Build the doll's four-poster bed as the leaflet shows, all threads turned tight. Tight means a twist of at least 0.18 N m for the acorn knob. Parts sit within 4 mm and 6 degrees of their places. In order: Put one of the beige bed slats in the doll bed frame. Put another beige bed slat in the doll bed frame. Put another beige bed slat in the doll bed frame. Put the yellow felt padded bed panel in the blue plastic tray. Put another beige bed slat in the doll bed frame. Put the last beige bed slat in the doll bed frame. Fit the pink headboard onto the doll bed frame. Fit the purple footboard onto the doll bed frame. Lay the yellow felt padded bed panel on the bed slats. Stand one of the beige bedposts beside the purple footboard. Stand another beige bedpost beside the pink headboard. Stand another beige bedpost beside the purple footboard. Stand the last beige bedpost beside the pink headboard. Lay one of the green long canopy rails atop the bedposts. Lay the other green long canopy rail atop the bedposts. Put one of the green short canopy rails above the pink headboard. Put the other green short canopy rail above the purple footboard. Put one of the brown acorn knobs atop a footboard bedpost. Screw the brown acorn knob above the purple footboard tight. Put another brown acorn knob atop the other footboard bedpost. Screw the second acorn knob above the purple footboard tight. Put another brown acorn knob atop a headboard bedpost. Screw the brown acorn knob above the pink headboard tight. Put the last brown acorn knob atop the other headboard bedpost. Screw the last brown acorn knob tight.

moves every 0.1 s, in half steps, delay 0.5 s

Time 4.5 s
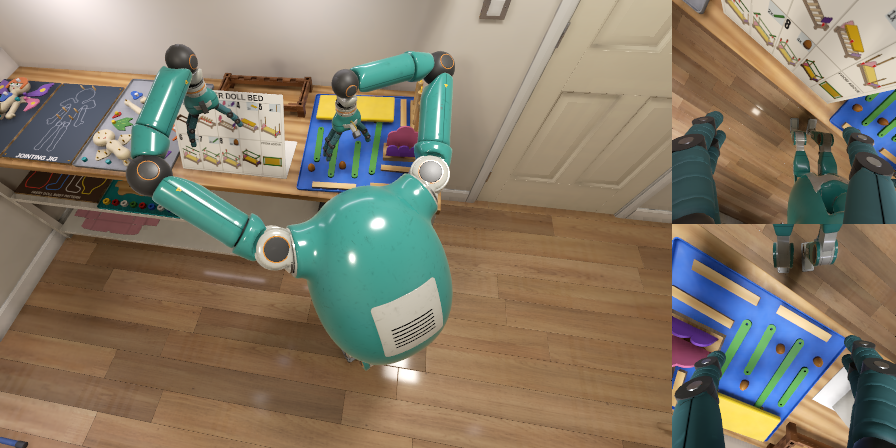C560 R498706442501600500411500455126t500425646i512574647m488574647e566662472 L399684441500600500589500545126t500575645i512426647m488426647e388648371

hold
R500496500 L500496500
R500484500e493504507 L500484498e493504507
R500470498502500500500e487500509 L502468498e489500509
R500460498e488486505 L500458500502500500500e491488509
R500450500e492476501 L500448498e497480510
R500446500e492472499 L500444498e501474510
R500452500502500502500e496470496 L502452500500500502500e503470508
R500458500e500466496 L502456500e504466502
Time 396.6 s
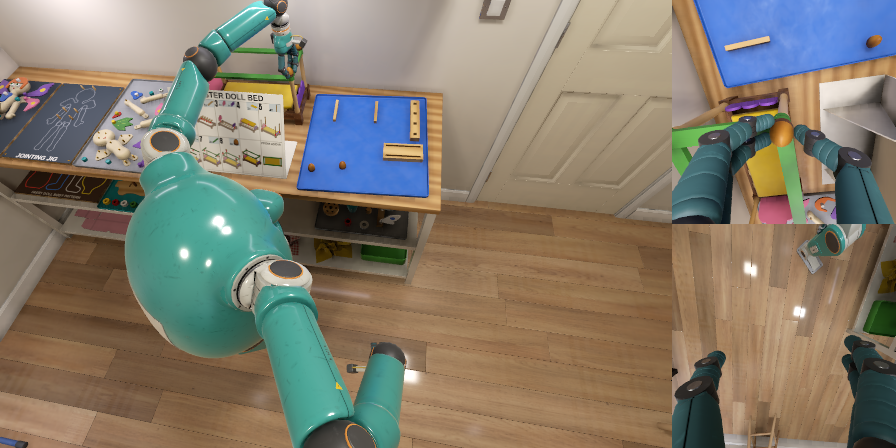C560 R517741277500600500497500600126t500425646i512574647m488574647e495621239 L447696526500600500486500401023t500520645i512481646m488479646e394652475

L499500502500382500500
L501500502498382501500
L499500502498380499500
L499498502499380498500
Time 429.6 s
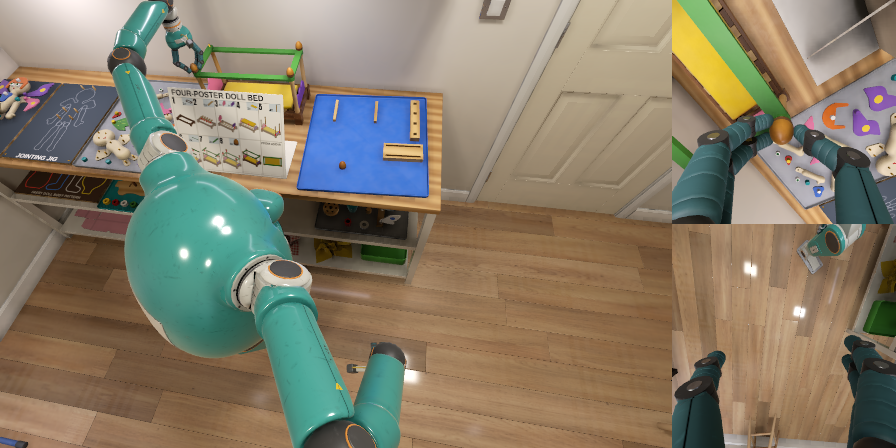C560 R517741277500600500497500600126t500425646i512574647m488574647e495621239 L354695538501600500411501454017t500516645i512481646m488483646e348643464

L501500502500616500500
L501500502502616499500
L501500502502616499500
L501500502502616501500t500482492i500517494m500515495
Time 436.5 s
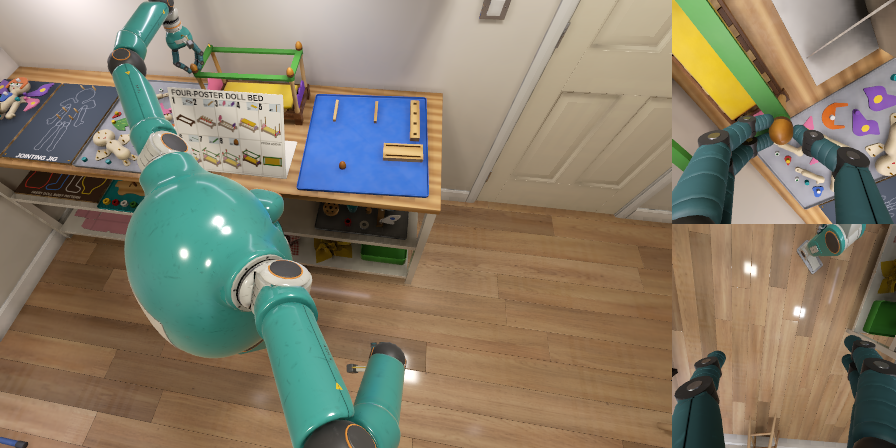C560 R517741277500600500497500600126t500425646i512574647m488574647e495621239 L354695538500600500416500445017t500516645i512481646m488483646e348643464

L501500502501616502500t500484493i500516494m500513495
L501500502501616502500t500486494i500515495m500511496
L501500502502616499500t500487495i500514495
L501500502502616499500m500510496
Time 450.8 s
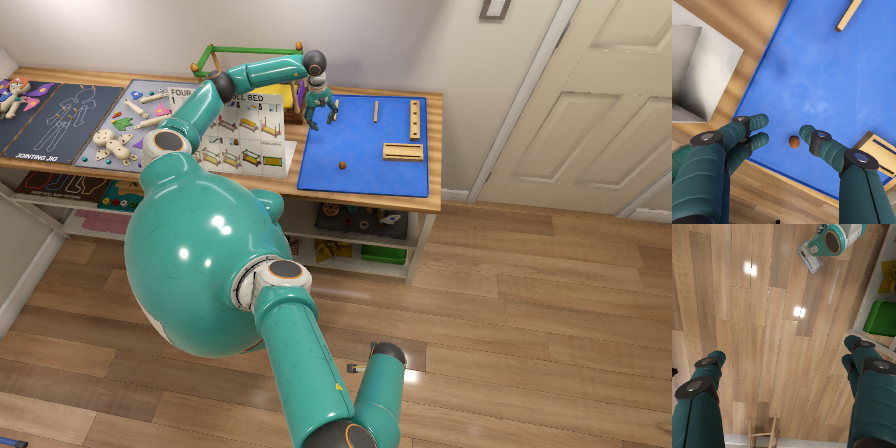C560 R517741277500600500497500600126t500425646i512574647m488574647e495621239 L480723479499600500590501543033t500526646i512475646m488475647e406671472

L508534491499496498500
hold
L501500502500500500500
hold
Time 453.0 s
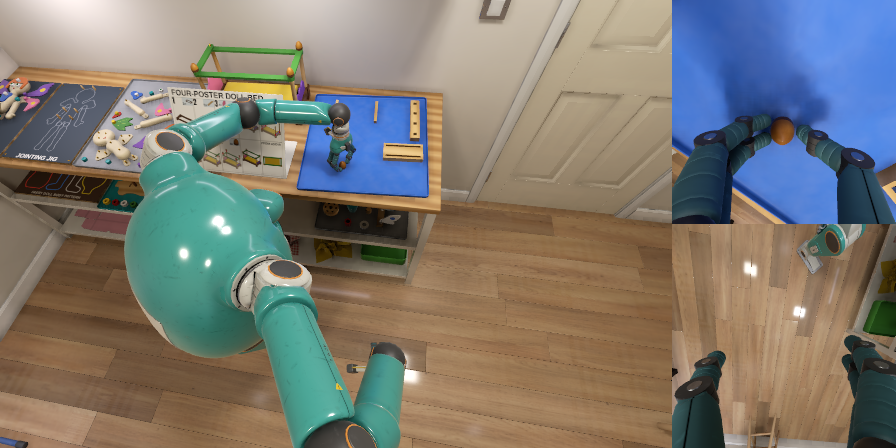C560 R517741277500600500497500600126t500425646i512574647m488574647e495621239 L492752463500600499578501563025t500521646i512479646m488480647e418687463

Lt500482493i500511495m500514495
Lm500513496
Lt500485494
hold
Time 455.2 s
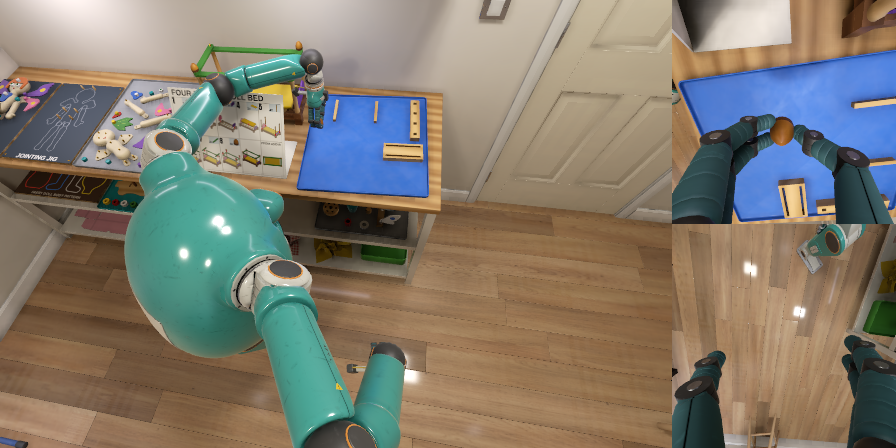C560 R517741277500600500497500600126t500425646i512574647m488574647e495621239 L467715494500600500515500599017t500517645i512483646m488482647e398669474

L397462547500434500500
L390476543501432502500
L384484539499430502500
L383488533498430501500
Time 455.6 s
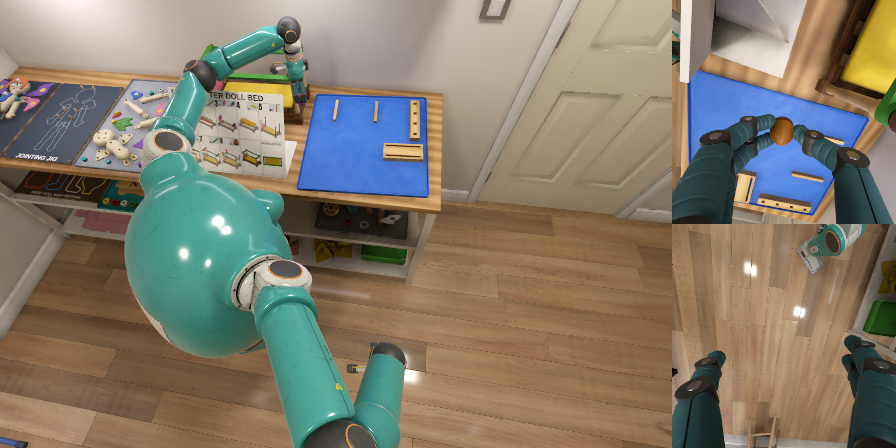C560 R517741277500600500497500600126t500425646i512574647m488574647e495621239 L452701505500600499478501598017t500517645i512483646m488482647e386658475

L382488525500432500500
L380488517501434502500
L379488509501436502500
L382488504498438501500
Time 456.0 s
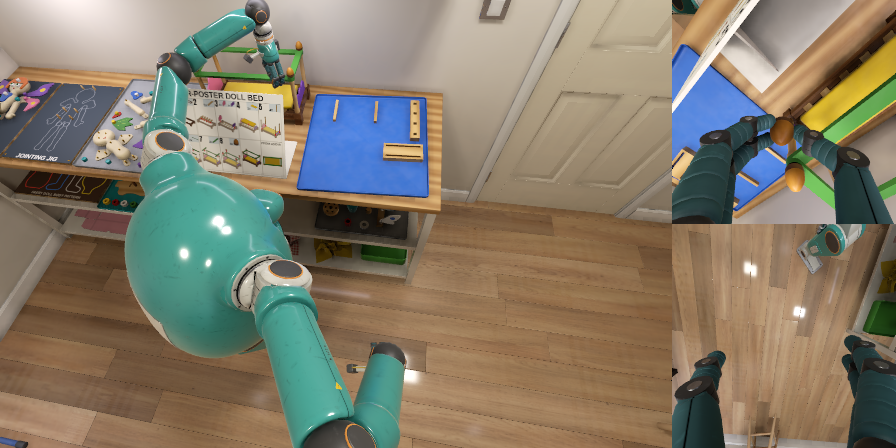C560 R517741277500600500497500600126t500425646i512574647m488574647e495621239 L425694515500600499428501569017t500517645i512483646m488482647e369653473

L396488502498444501500
L417492502500456500500
L452496500500476500500
L485498500500492500500
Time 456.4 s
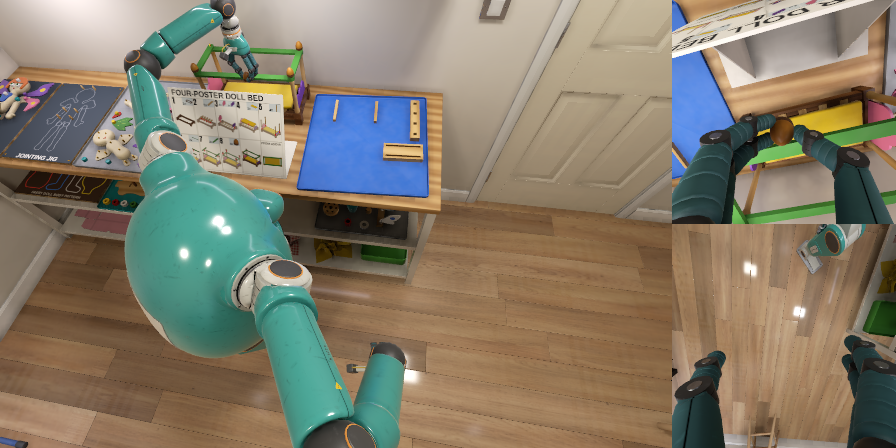C560 R517741277500600500497500600126t500425646i512574647m488574647e495621239 L399691519500600500404500527017t500517645i512483646m488482647e351644466

hold
hold
hold
B498502498
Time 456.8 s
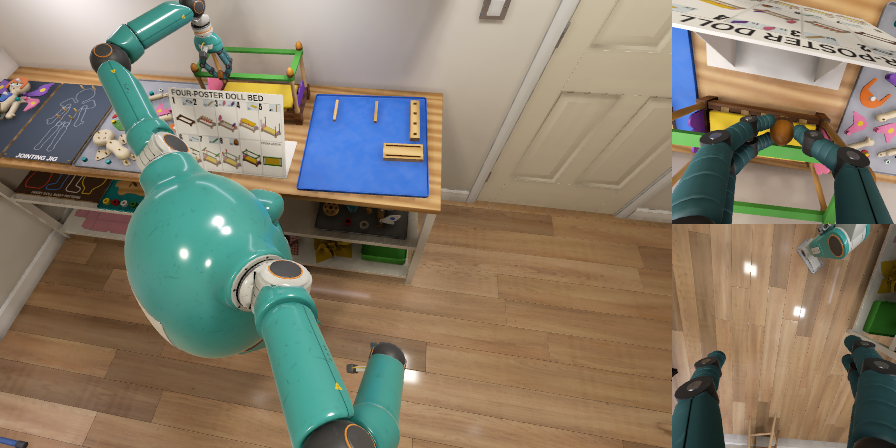C560 R517741277500600500497500600126t500425646i512574647m488574647e495621239 L385689519500600500400500500017t500517645i512483646m488483647e342634458

B496507495
B493512490
B490517486
L496502501 B488521483
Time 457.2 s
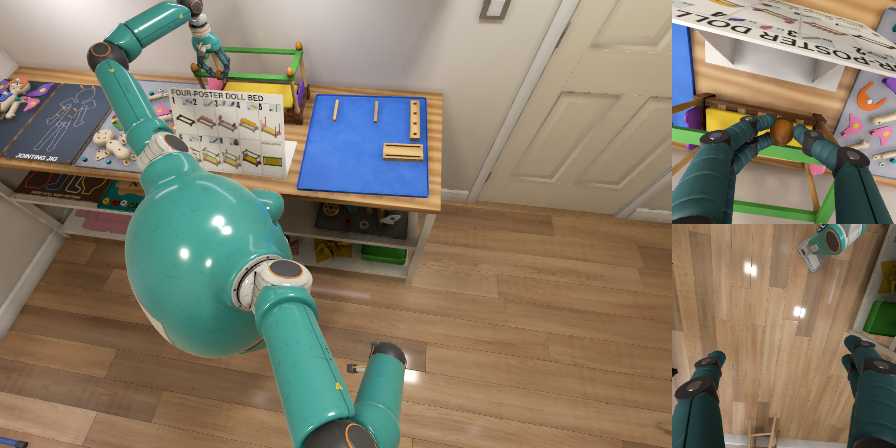C560 R517741277500600500497500600126t500425646i512574647m488574647e495621239 L385689519500600500400500500017t500517645i512483646m488483647e342634458

B485524480
B483528477
B482531474
B481534472
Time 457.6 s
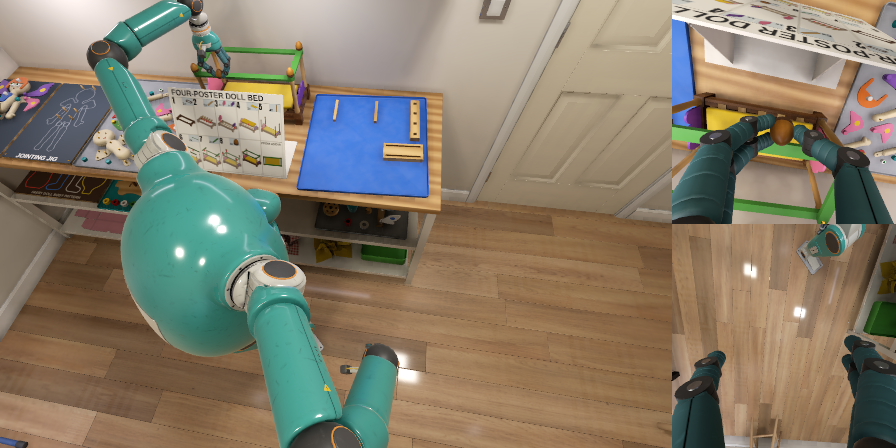C560 R511741276500600500500500600126t500425646i512574647m488574647e487621239 L384689521500600500400500503017t500517645i512483646m488482647e340634461

B479536470
B478537469
B478538469
B478538469
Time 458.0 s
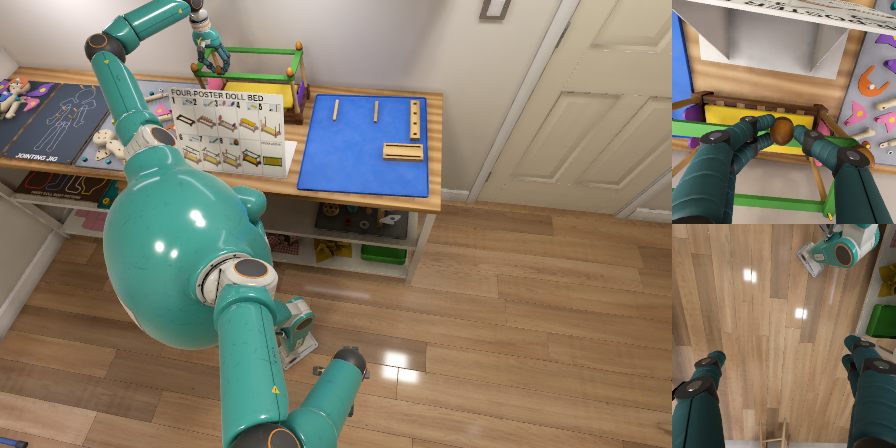C560 R490741274500600500507500600126t500425646i512574647m488574647e467621239 L383689528500600500401500511017t500517645i512483646m488483647e335634471

B479537470
B479536470
B480534472
B482531474
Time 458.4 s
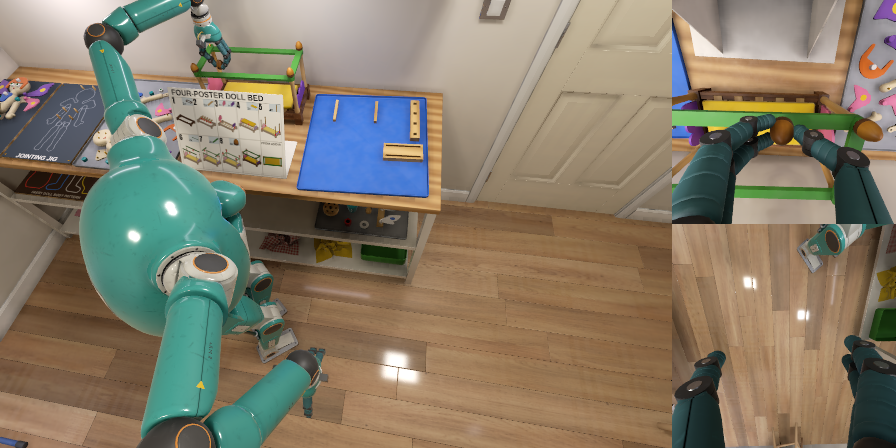C560 R465741274500600500517500599126t500425646i512574647m488574647e439621241 L383689537500600500402500520017t500517645i512483646m488483647e329634484

B483529476
B485525479
B487521482
B490517486
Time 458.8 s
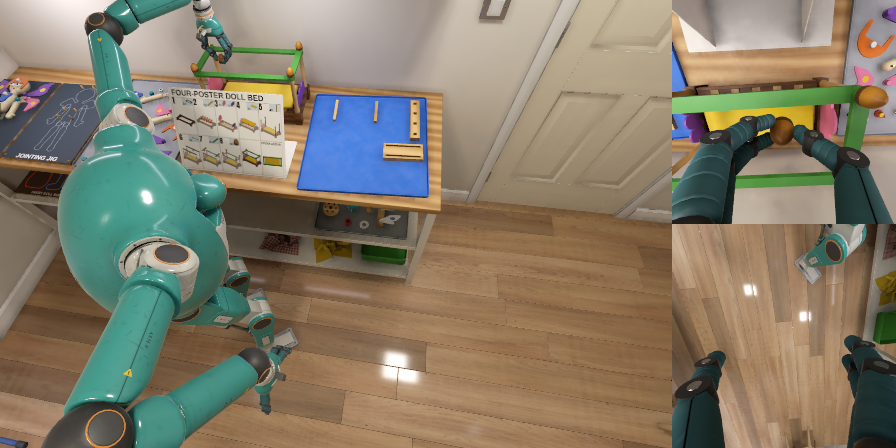C560 R444741276500600500524500597126t500425646i512574647m488574647e413621246 L383689545500600500404500527017t500517645i512483646m488483647e325634498

B493513490
B496508494
hold
hold
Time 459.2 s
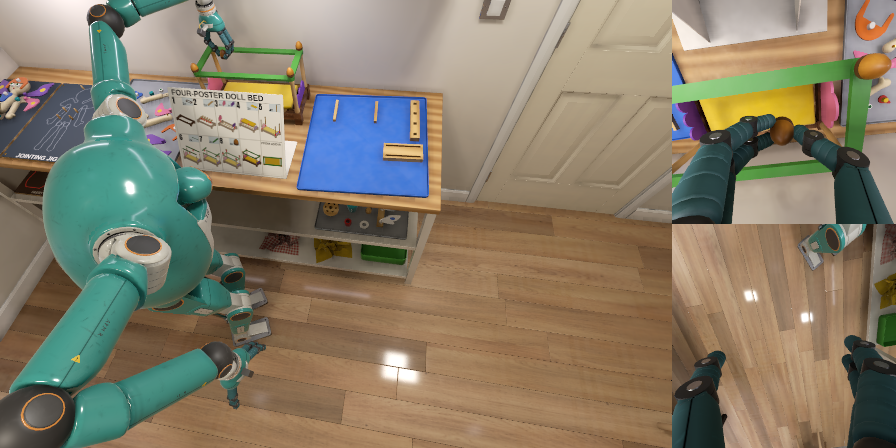C560 R427741279500600500531500595126t500425646i512574647m488574647e394621250 L384690551500600500406500534017t500517645i512483646m488483647e323634507

hold
hold
hold
L483500521500480500500
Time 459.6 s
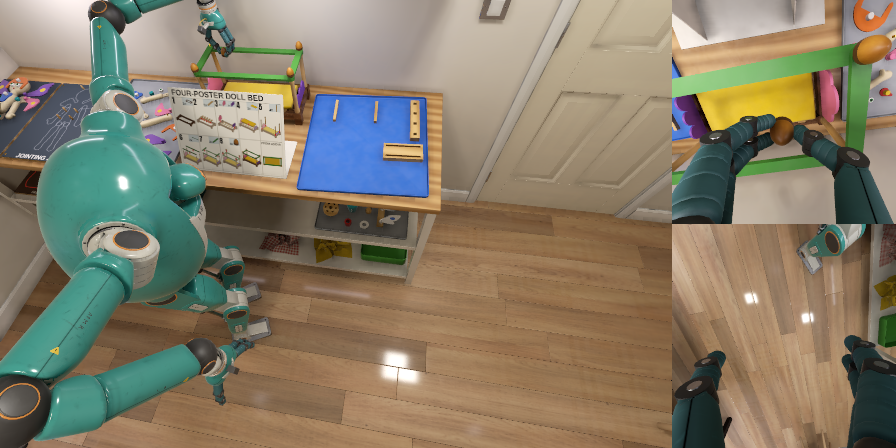C560 R422741280500600500533500594126t500425646i512574647m488574647e388621252 L384690553500600499407500536017t500517645i512483646m488483647e323634511

L466498538500460500500
L450496556500442500500
L440496569500428500500
L434496576500422500500
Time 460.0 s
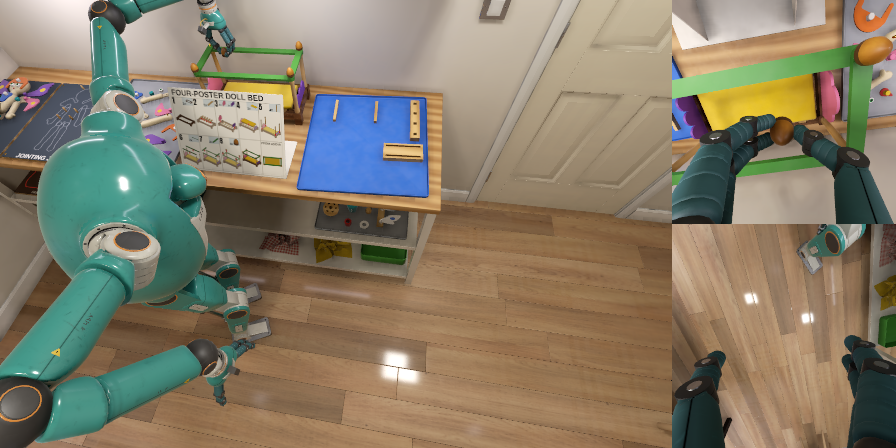C560 R422741280500600500533500595126t500425646i512574647m488574647e388621252 L384689553500600500407500536017t500517645i512483646m488483647e323634511

L434498576500422500500i500511495m500513495
L436496571500426500500t500486495i500511496m500513496
L444498565501432502500t500484494i500512495m500514495
L460508546501452502500t500482493i500514495m500516495
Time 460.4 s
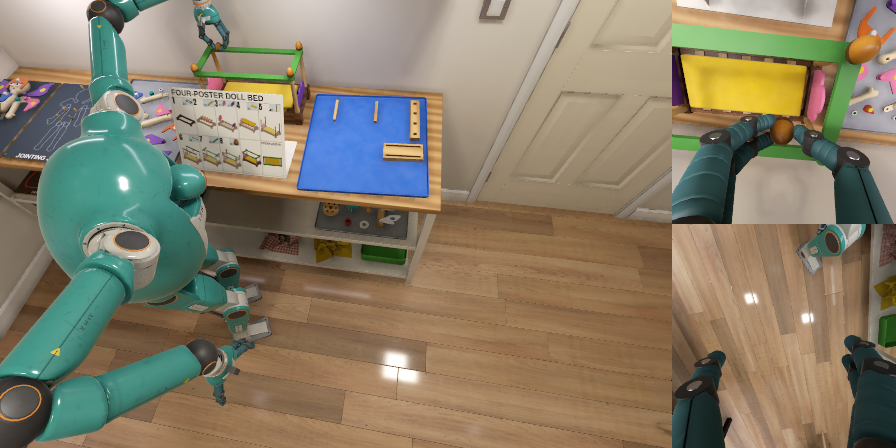C560 R422741280500600500533500595126t500425646i512574647m488574647e388621252 L374689564500600500400500495017t500517645i512483646m488483647e322634511

L476516528501472502500t500480491i500515494m500517493
L488512514501488502500
hold
hold
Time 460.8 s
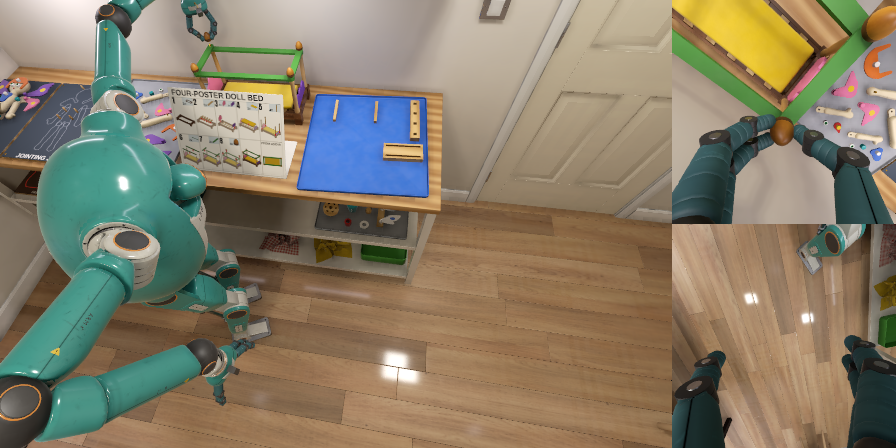C560 R422741280500600500533500595126t500425646i512574647m488574647e388621252 L360688579501600500418500443017t500517645i512483646m488483646e327640513

hold
L513502487
L524506479
L521510479
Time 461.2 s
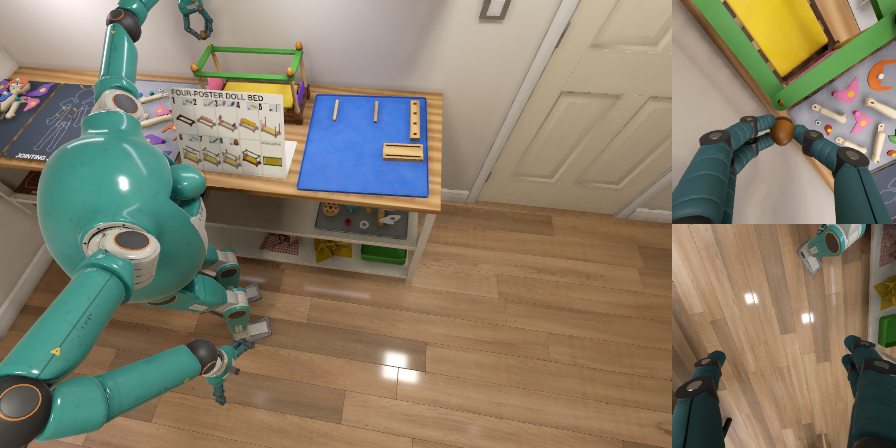C560 R422741280500600500533500595126t500425646i512574647m488574647e388621252 L357690583500600500426500433017t500517645i512483646m488483646e329643514

L513512485
hold
hold
hold
L500502500
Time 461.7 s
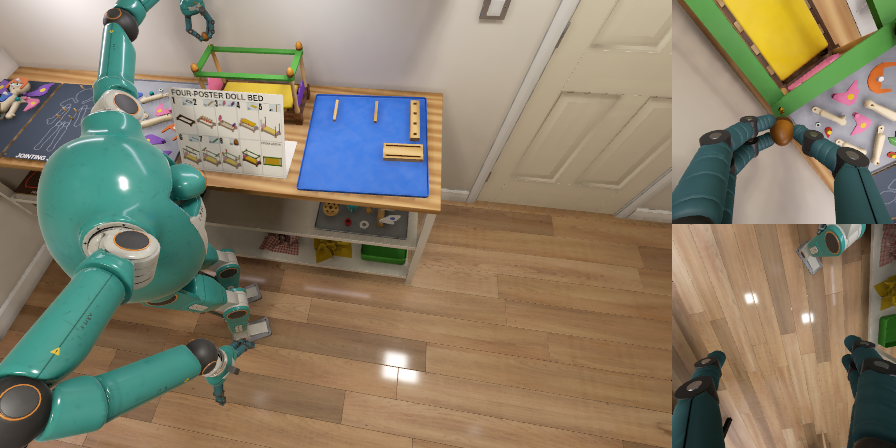C560 R422741280500600500533500595126t500425646i512574647m488574647e388621252 L360691580500600500426500433017t500517645i512483646m488483646e326641514

L501506502
L501510502
L500512500
L499510498500498500500
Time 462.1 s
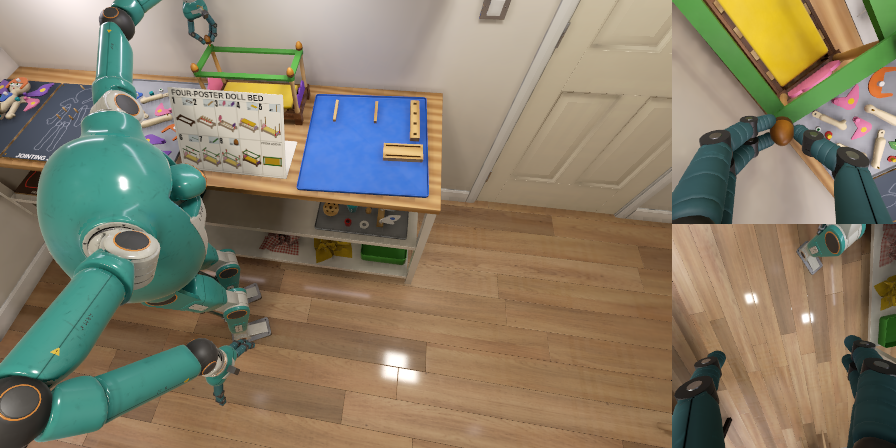C560 R422741280500600500533500595126t500425646i512574647m488574647e388621252 L361692579500600500426500433017t500517645i512483646m488483646e326640513

L500508500
L500508500
L500500500
hold
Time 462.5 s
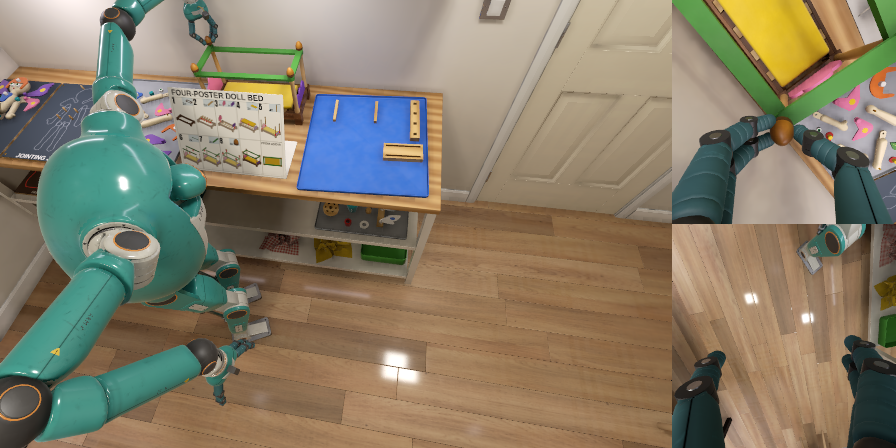C560 R422741280500600500533500595126t500425646i512574647m488574647e388621252 L361695579500600500426500433016t500517645i512483646m488483646e326641513

hold
hold
hold
hold
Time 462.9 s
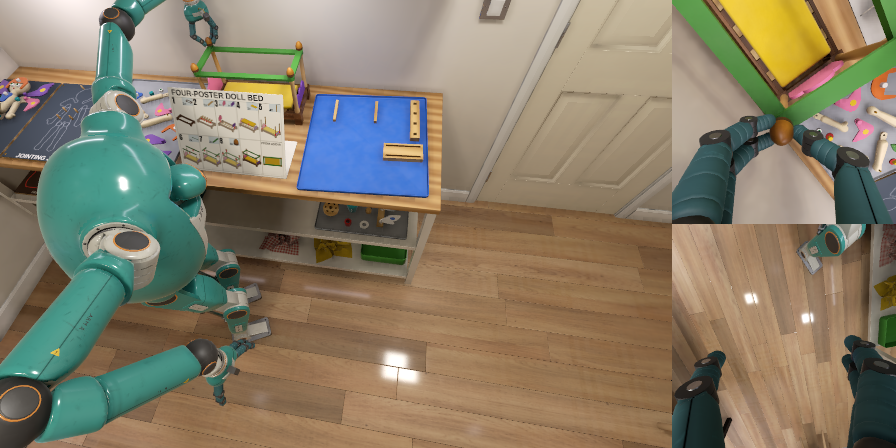C560 R422741280500600500533500595126t500425646i512574647m488574647e388621252 L361695579500600500426500432016t500517645i512483646m488483646e326641513

L500500500499522498500
L500500500499550498500t500483493i500514494m500515495
L500500503500578500500t500484494i500513495m500513496
L500500503502600499500t500486495i500512496
L501502502502612499500m500512496
L501502502502614499500t500487495i500511496
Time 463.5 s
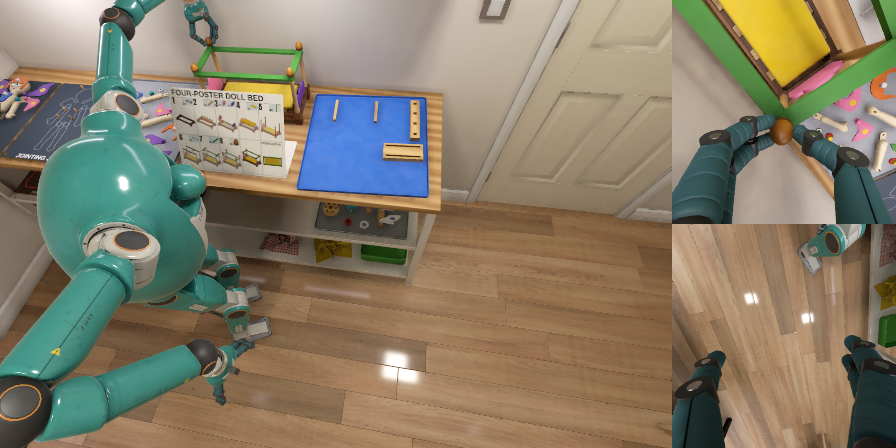C560 R422741280500600500533500595126t500425646i512574647m488574647e388621252 L361695579500600500425500434016t500517645i512483646m488483646e326641513

L501502502500614500500t500488496i500510496m500510497
L503502500500614500500t500489496i500509496
L503502500502614499500t500490497i500508497m500509497
L503502500502614499500
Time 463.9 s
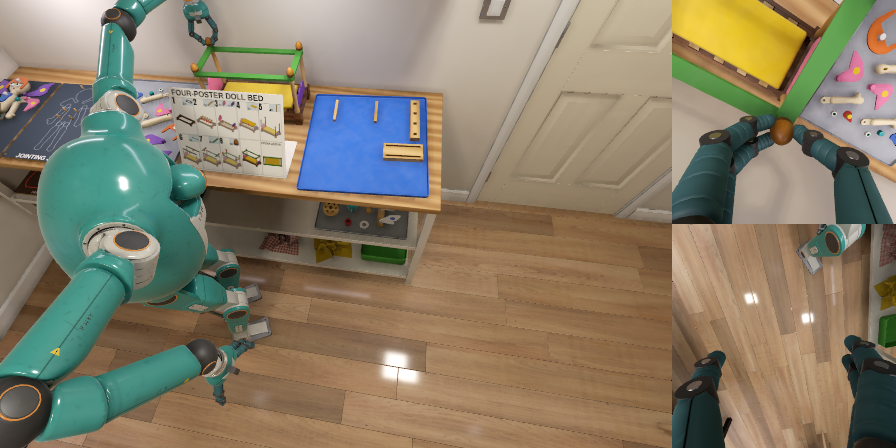C560 R422741280500600500533500595126t500425646i512574647m488574647e388621252 L361695579500600500400500501017t500517645i512483646m488483646e326642514

L503500500502614499500
L504502499500614500500t500490496i500507497m500508497
L503502498500614500500t500492497i500506498m500506498
L503500498502616499500
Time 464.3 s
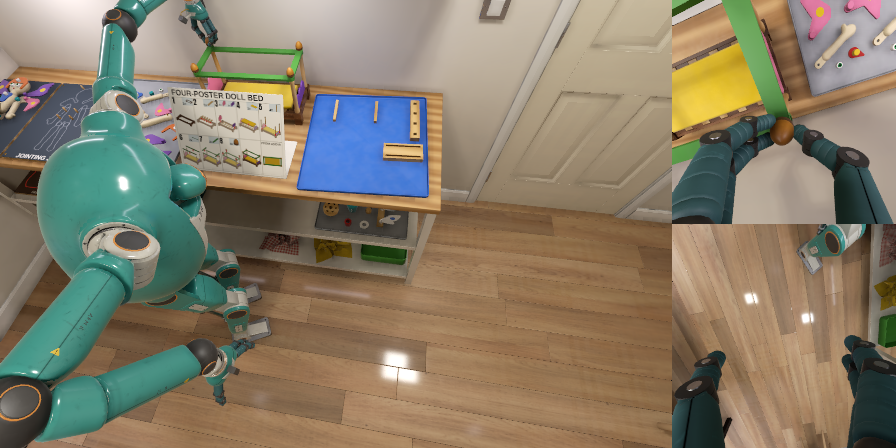C560 R422741280500600500533500595126t500425646i512574647m488574647e388621252 L361695580500600500435500576017t500517645i512483646m488483646e326642514

L502500499502616499500t500490497i500507498m500507498
L502500499502614499500t500488495i500508497m500508497
L500500497503614500500
L500500497503606500500
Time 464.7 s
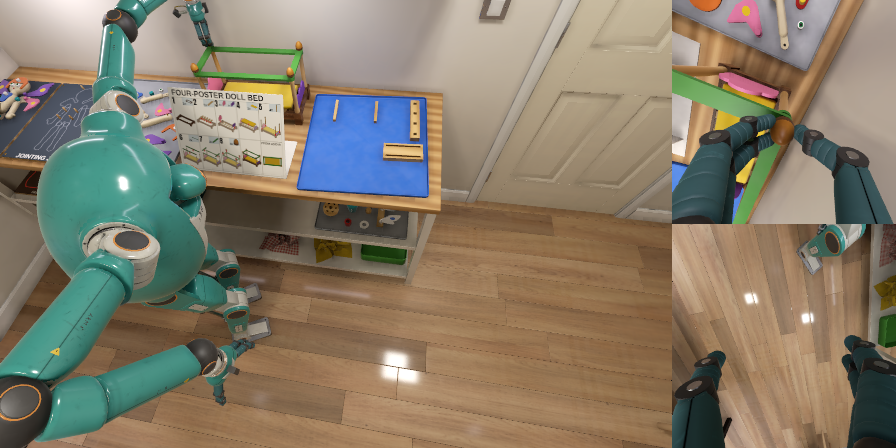C560 R422741280500600500533500595126t500425646i512574647m488574647e388621252 L362695580500600500503500600017t500518646i512483646m488483646e327643514

L500500497500566500500t500488496i500509497m500509498
L502500499500524500500t500486495i500510497m500510497
Li500510496
L499500498500500500500
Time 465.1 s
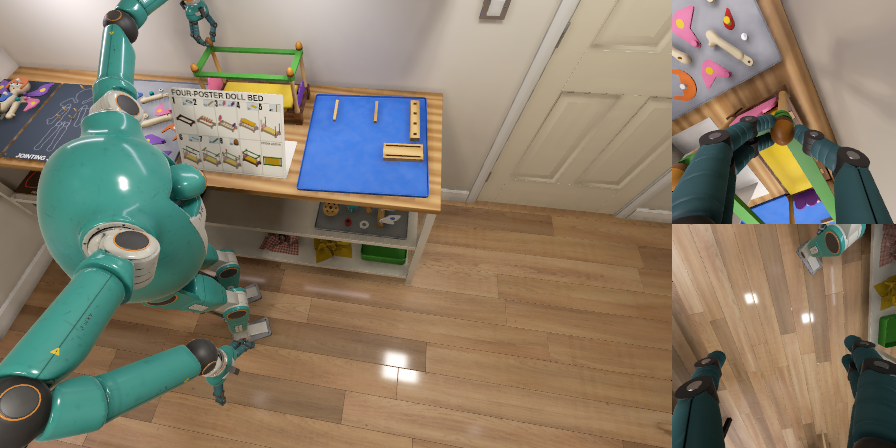C560 R422741280500600500533500595126t500425646i512574647m488574647e388621252 L362695579500600500584500555017t500518645i512483646m488484646e326643514

Lt500487495m500509497
L500500500t500491497i500507498m500507498
L500500500500494500500t500497499i500502499m500502499
L500500503500482500500t500501500i500499500m500499500
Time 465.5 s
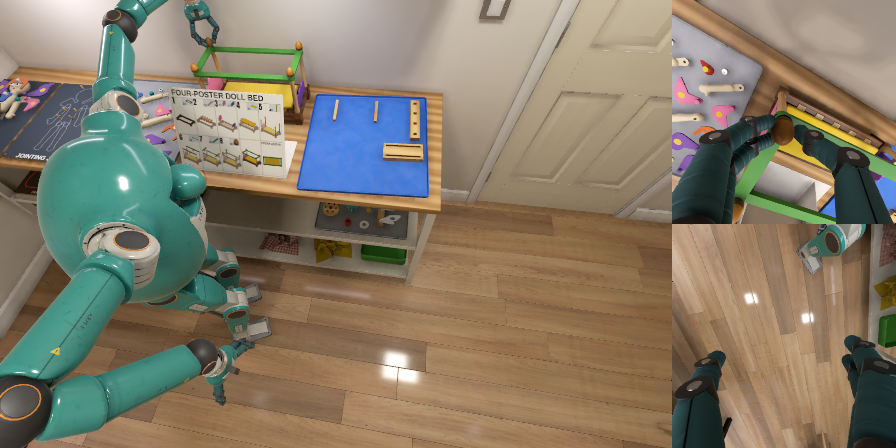C560 R422741280500600500533500595126t500425646i512574647m488574647e388621252 L362695579500600500596500527017t500518645i512483646m488483646e326643514

L500500503500442500500t500502500i500498500m500498500
L498500501500402500500t500503500i500497500m500497500
L497500502498384501500t500504500i500496500m500496500
L497500502498380501500
L498502501498380501500i500499500
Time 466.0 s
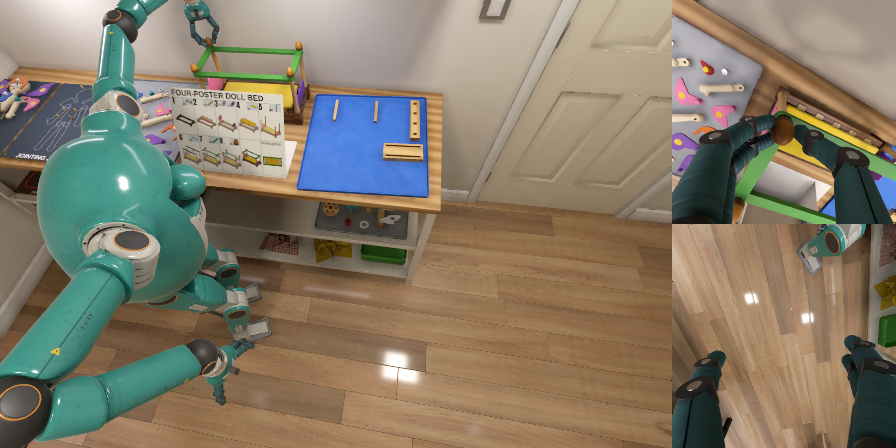C560 R422741280500600500533500595126t500425646i512574647m488574647e388621252 L362695579500600500595500530018t500518646i512483646m488483646e327643514

L499500498500380500500i500499500
L499500498500380500500m500499500
L496498498498380501500t500501500i500499501
L499500498497380500500
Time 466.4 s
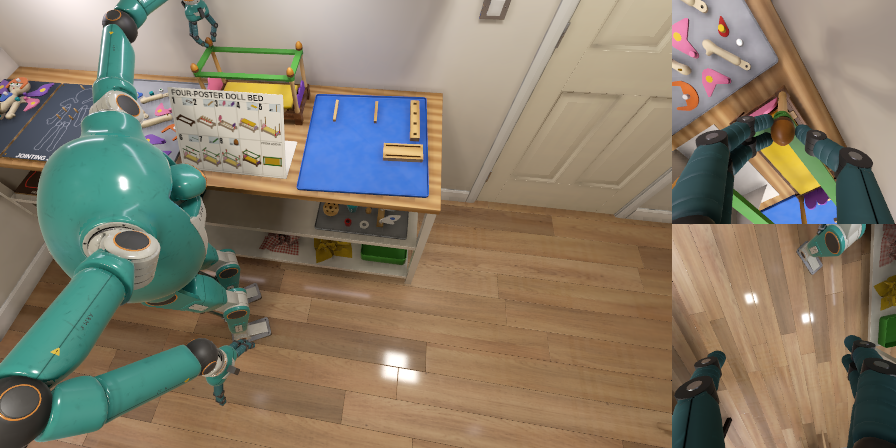C560 R422741280500600500533500595126t500425646i512574647m488574647e388621252 L362695580500600500542500591027t500523646i512479646m488479646e327643514

L500500497497380500500
L500500497498382501500
L499500498498382501500
L499500498500380500500
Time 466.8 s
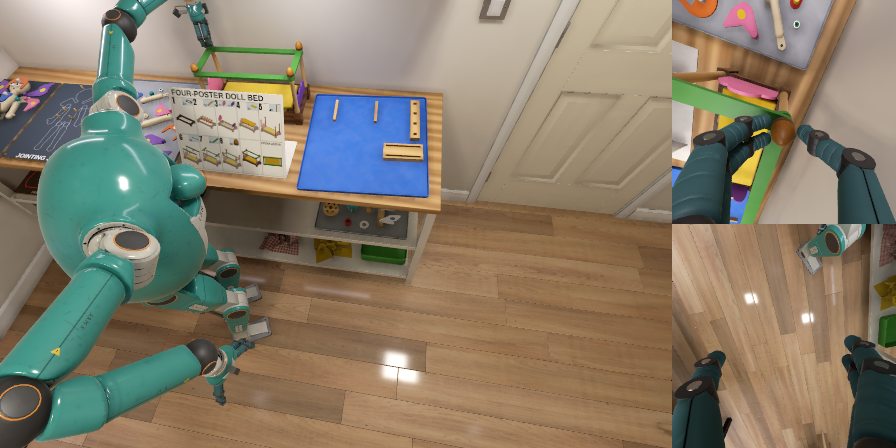C560 R422741280500600500533500595126t500425646i512574647m488574647e388621252 L361695579500600500466500594028t500523646i512478646m488478646e326642514

L500500497500380500500
L502500499498380501500
L502500499498388501500
L502502499500430500500
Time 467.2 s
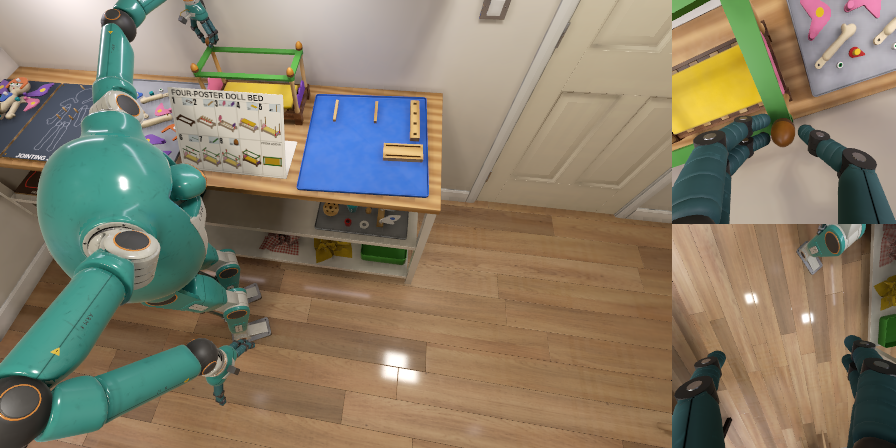C560 R422741280500600500533500595126t500425646i512574647m488574647e388621252 L361695579500600500406500533030t500524646i512477647m488477646e326642514

L500500500500474500500
hold
hold
Lt500495500i500505500m500504500
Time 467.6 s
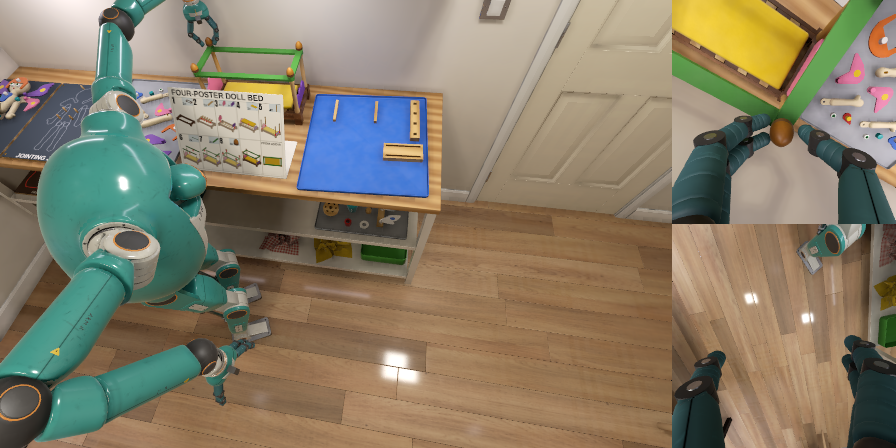C560 R422741280500600500533500595126t500425646i512574647m488574647e388621252 L361695579500600500420500440030t500524646i512477647m488477646e325641513

L500500500500504500500t500494500m500505500
L498500501500510500500t500494500i500506500
L498500501500520500500t500498499i500501499m500501500
L498500501500558500500t500494497i500505498m500504498
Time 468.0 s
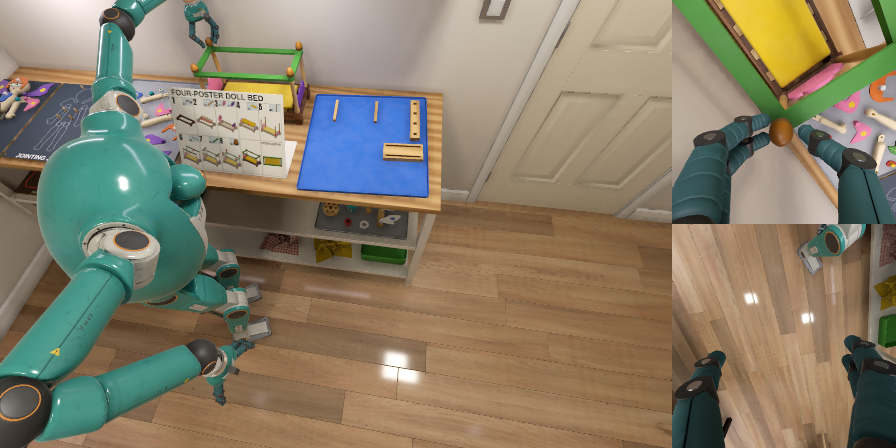C560 R422741280500600500533500595126t500425646i512574647m488574647e388621252 L361695579500600500428500431030t500524646i512477647m488477646e325641513

L497500502502598499500t500491496i500507497m500507497
L498500504502616499500t500489496i500509497m500508497
L500498503502618499500t500484494i500513496m500512496
L500498503500618500500t500481491i500516494m500515494
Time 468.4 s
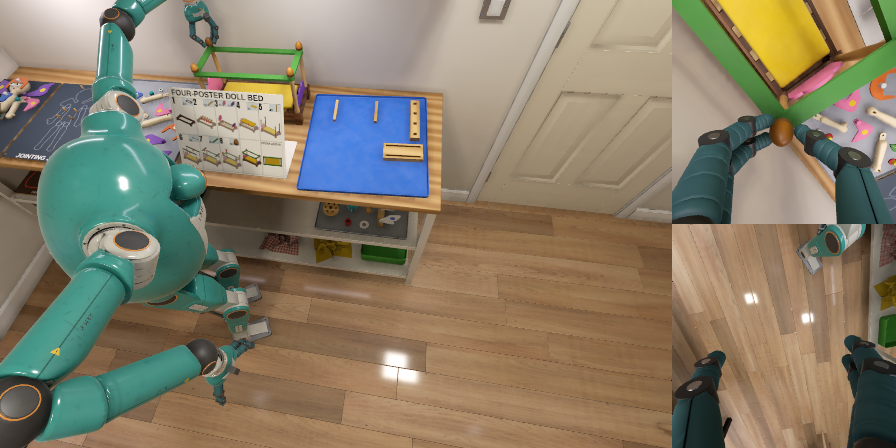C560 R422741280500600500533500595126t500425646i512574647m488574647e388621252 L361695579500600500424500435021t500519646i512481647m488481647e325641513

L500498503502620499500t500480491i500516494m500516494
L501498502502620499500t500480490i500517493m500517493
L501498502503618500500t500481491i500516494m500516494
L501498502503618500500
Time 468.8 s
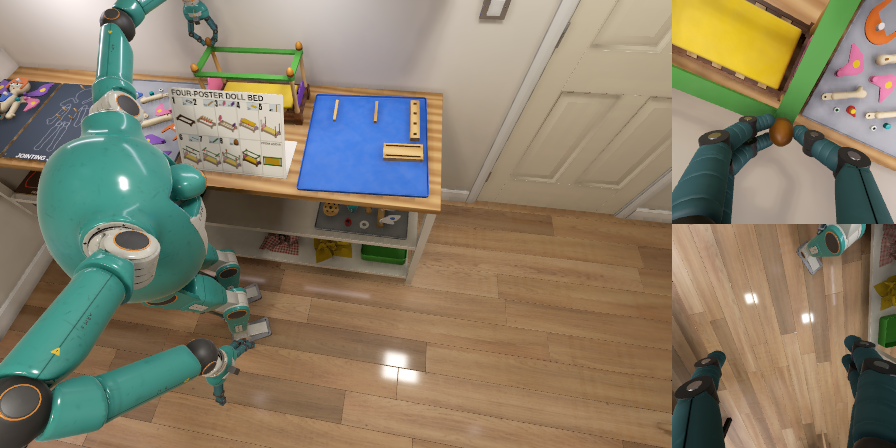C560 R422741280500600500533500595126t500425646i512574647m488574647e388621252 L361695579500600500400500500017t500517645i512483646m488482646e326642514

L501498502502620499500t500482492i500515495m500515495
L503498500500620500500
L503498500503620500500t500483493i500514495m500514495
L503498500503620500500t500484493i500513495
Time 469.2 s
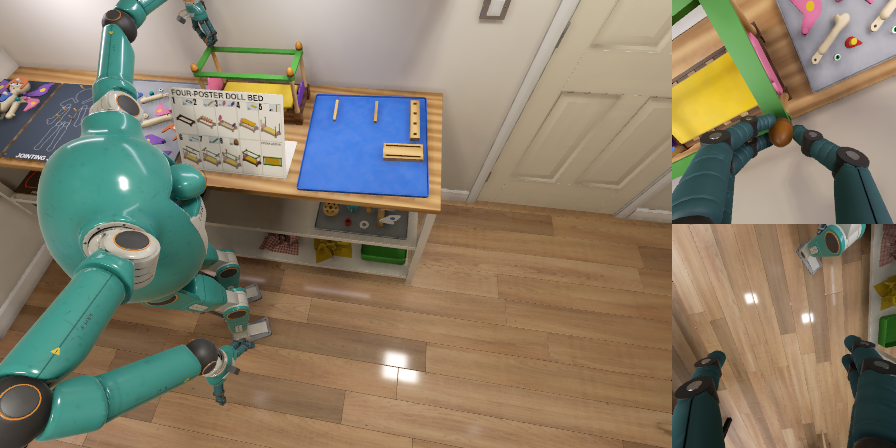C560 R422741280500600500533500595126t500425646i512574647m488574647e388621252 L361695580500600500445500584015t500516644i512484646m488483646e326643514

L503498500502618499500i500512496m500513496
L503500500502618499500t500485494i500511496m500512496
L502500499502612499500t500486494m500511496
L500498500502570499500i500510497
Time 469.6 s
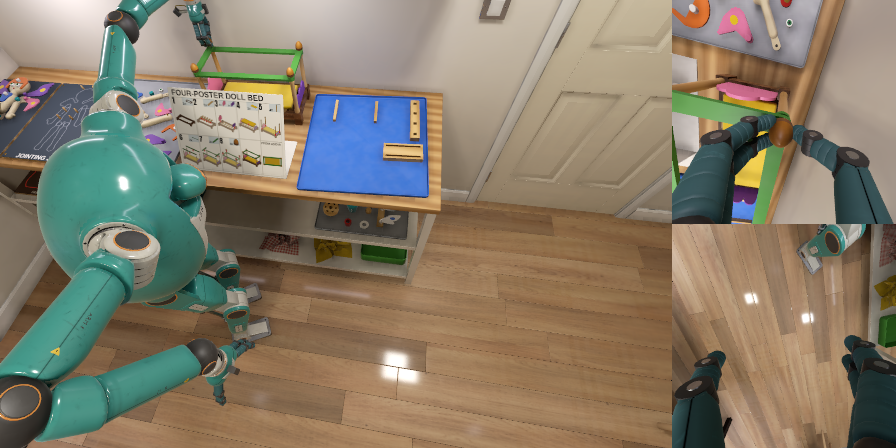C560 R422741280500600500533500594126t500425646i512574647m488574647e388621252 L362695580500600499520501598016t500516644i512484646m488483646e327644514

L500500500500526500500t500487495m500510497
Li500509497
hold
Lt500491496i500507498m500507498
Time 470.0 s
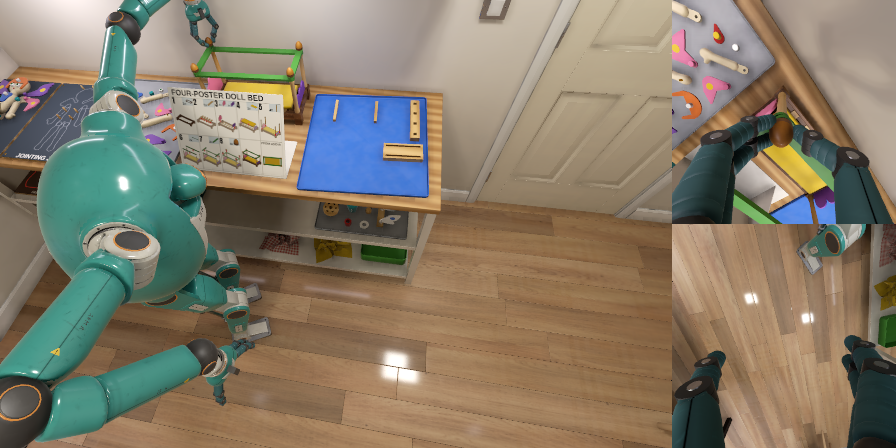C560 R422741280500600500533500595126t500425646i512574647m488574647e388621252 L362695580500600500588500547016t500516645i512484646m488483646e327644514

L498500501502494499500t500497499i500502499m500502499
L498500501502482499500t500501500i500499500m500499500
L498500501499442498500t500502500i500498500m500498500
L498500501497402500500t500503500i500496500m500497500
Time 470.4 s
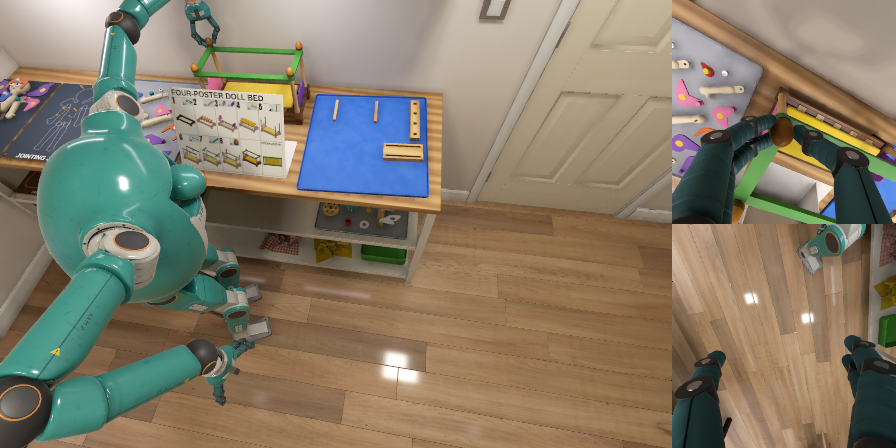C560 R422741280500600500533500595126t500425646i512574647m488574647e388621252 L362695580500600500596501527016t500517645i512484646m488483646e327644514

L498500501498384501500t500503500i500496500m500496500
L498500501498382501500i500496500
L497498500500380500500i500498500
L499500498500380500500t500501500
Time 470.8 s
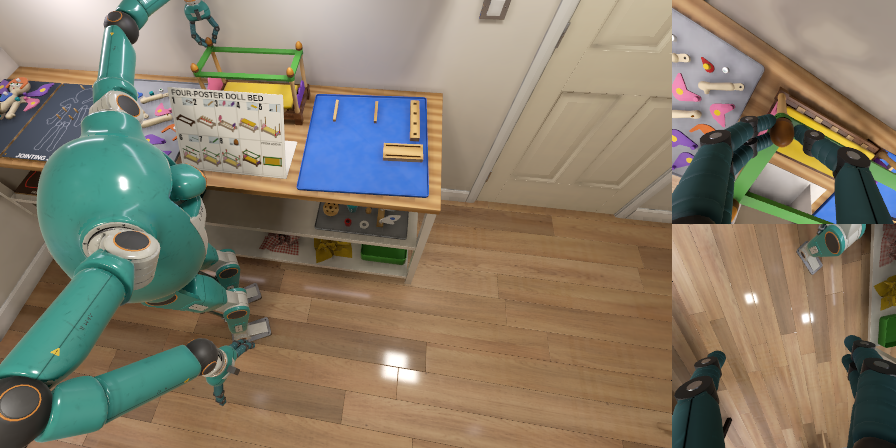C560 R422741280500600500533500595126t500425646i512574647m488574647e388621252 L362695580500600500589500546020t500519645i512483646m488481646e327644514

L499500498498380501500t500502500i500499500
L499500498497380500500
L499500498498380501500
L498500497498382501500
